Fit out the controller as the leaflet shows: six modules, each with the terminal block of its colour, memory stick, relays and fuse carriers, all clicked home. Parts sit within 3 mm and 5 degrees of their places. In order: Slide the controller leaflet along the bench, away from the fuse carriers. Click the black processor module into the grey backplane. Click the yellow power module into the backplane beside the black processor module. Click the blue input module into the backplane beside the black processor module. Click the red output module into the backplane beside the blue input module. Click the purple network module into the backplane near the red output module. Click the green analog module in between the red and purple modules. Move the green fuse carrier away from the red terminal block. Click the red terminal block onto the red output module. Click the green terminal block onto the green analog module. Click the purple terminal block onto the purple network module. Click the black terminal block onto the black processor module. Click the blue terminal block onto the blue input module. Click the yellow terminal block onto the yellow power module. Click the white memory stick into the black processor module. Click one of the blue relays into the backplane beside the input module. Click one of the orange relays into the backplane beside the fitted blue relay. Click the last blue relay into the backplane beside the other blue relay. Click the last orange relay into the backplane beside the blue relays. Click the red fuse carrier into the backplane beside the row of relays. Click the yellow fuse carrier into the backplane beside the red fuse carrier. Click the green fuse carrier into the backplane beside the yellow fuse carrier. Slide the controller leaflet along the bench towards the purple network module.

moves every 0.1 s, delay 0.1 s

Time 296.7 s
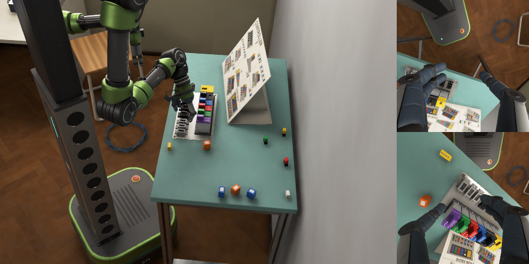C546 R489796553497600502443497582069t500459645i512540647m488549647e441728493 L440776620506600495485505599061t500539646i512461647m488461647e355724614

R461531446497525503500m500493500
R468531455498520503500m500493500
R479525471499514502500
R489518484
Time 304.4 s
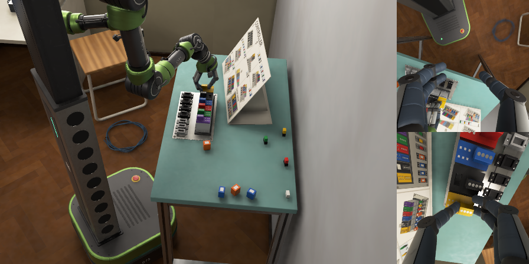C546 R514802605499600495403498474019t500488646i512525646m488523647e459732527 L440776620506600496485505599061t500539646i512461647m488461647e355723614

R499499497
R499497498
R499497498
hold
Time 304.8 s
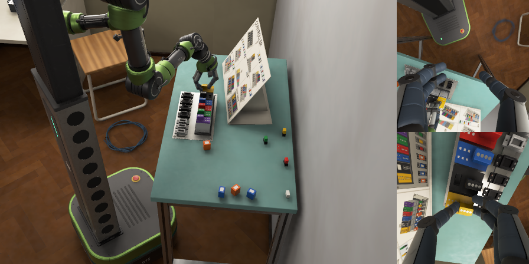C546 R514802604499600494403497474020t500487647i512525646m488522647e459732527 L441776620505600495485505599061t500539646i512461647m488461647e355724614

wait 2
Rt500507498m500488497
R500500498t500501500m500501500
Rt500499500i500502500m500502500
R499499498t500498499i500503500m500503499
R499493499t500496499i500505500m500503499
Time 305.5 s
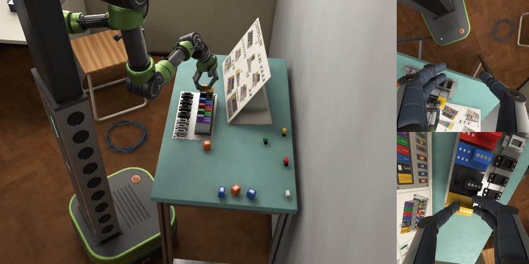C546 R514801604499600494403497474023t500485647i512526646m488525648e459732527 L441776620506600495485505599061t500539646i512461647m488461647e355724614

R499487498t500488499i500508500m500507499
R502478495501501500500t500482499i500512500m500510500
R506474487501504500500t500487499i500507500m500505500
R517474470502509500500i500502500m500501500
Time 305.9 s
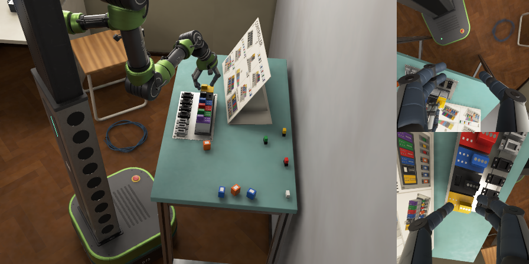C546 R514797603499600494403497475046t500471646i512536647m488532647e459732526 L441776620505600495485505599061t500539646i512461647m488461647e355724614

R526480452502515500500i500497500
R535488437502520499500i500494500
R538495430503523499500m500499500
R540500428503524498500
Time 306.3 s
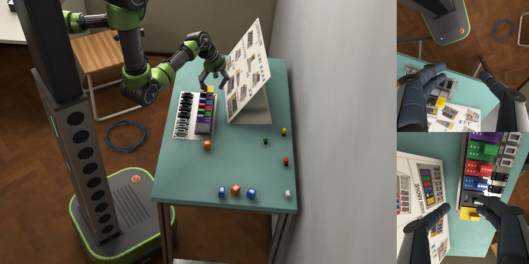C546 R523791589498600497400498491048t500468645i512533647m488532647e456732520 L441776620506600495485505599061t500539646i512461647m488461647e355724614

R540503427503524498500
R540505428502524498500
R540507427502524498500
R540508428502524497500
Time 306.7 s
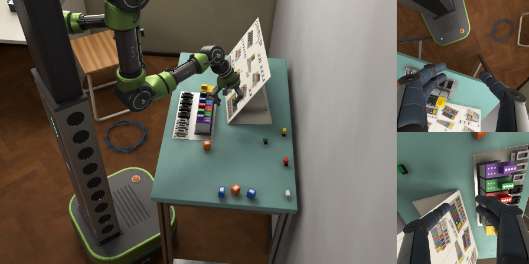C546 R536792565499600501402499518047t500467645i512531647m488531647e451732515 L441776620506600495485505599061t500539646i512461647m488461647e355724614

R540510428501524497500
R540511428501524497500
R541511428501524497500
R541511428501524496500
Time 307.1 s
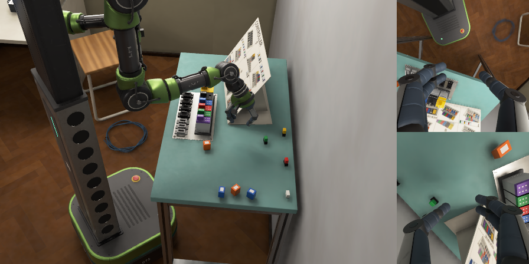C546 R549795542502600504410500544047t500467645i512531647m488531647e451732516 L441776620506600495485505599061t500539646i512461647m488461647e355724614

R540512428501524496500
R540513428501524496500
R540514428501524496500
R540514428500524497500
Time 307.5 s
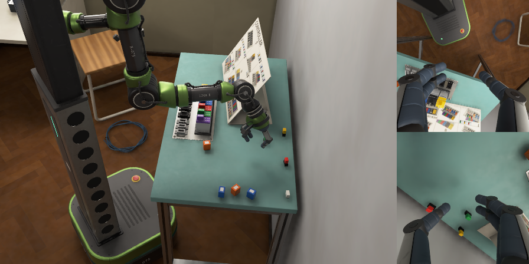C546 R562799518506600505425502566047t500467645i512531647m488531647e458732518 L441776620506600495485505599061t500539646i512461647m488461647e355724614

R540514428500524496500
R540515429499524496500
R539516430500524496500
R537516435499522497500
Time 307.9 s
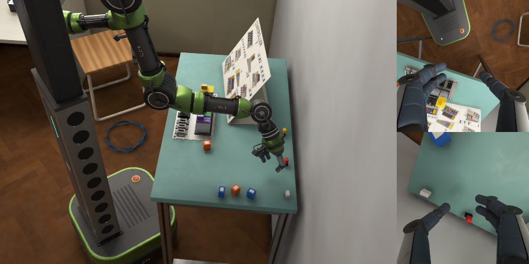C546 R575804495511599503446503584047t500467645i512531647m488531647e473730516 L441776620505600495485505599061t500539646i512461647m488461647e355724614

R532515443499519497500
R523511459499513498500
R513507476499508498500
R506503489
